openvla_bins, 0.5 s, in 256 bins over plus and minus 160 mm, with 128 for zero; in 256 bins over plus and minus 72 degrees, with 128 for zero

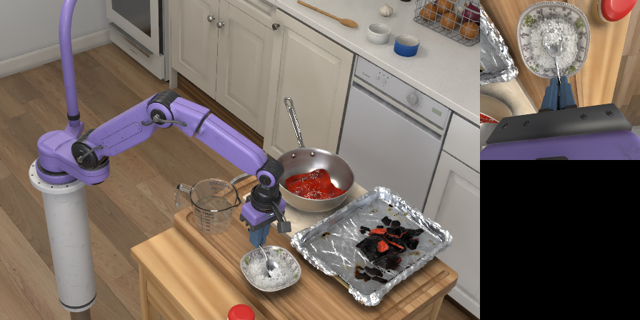R 42 187 1669, -11 73 67, -78 35 -51, 8. Camera 1324, 6 -78 -63

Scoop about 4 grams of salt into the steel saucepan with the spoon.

122 117 129 112 135 117 0
